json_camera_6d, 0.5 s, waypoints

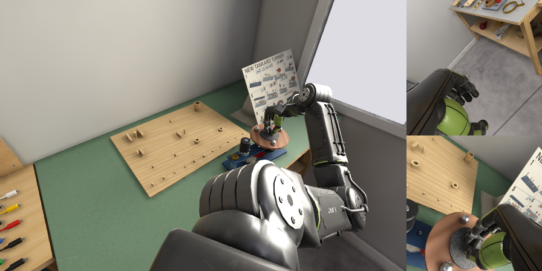R 251 -18 745, -1 77 64, -42 -59 69, 1, tips 15 35 124, 24 51 126, 6 50 125, -10 40 66, -21 39 60. L -374 567 -197, -1 77 64, 91 -27 33, 41, tips 15 -19 124, 21 -75 125, 4 -75 125, -13 -75 121, -28 -76 109. Base. Head -70 40. Camera 592, 0 -77 -64
{"right": {"position": [0.251, -0.018, 0.745], "rotation": [-0.910, 0.260, -0.324, -0.416, -0.588, 0.694], "gripper": 0.001, "thumb": [0.015, 0.035, 0.124], "index": [0.024, 0.051, 0.126], "middle": [0.006, 0.050, 0.125], "ring": [-0.010, 0.040, 0.066], "little": [-0.021, 0.039, 0.060]}, "left": {"position": [-0.374, 0.567, -0.197], "rotation": [-0.421, -0.582, 0.695, 0.907, -0.265, 0.327], "gripper": 0.041, "thumb": [0.015, -0.019, 0.124], "index": [0.021, -0.075, 0.125], "middle": [0.004, -0.075, 0.125], "ring": [-0.013, -0.075, 0.121], "little": [-0.028, -0.076, 0.109]}, "base": [0.000, 0.000, 0.000], "head": [-1.220, 0.698]}

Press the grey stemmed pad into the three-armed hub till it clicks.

{"right": {"position": [0.253, -0.004, 0.754], "rotation": [-0.910, 0.258, -0.325, -0.415, -0.584, 0.698], "gripper": 0.000, "thumb": [0.016, 0.045, 0.123], "index": [0.023, 0.048, 0.124], "middle": [0.006, 0.048, 0.124], "ring": [-0.010, 0.040, 0.065], "little": [-0.021, 0.039, 0.059]}, "left": {"position": [-0.374, 0.569, -0.198], "rotation": [-0.421, -0.582, 0.695, 0.907, -0.266, 0.327], "gripper": 0.040, "thumb": [0.015, -0.019, 0.124], "index": [0.021, -0.075, 0.125], "middle": [0.004, -0.075, 0.125], "ring": [-0.012, -0.075, 0.121], "little": [-0.028, -0.077, 0.109]}, "base": [0.000, 0.000, 0.000], "head": [-1.219, 0.698]}
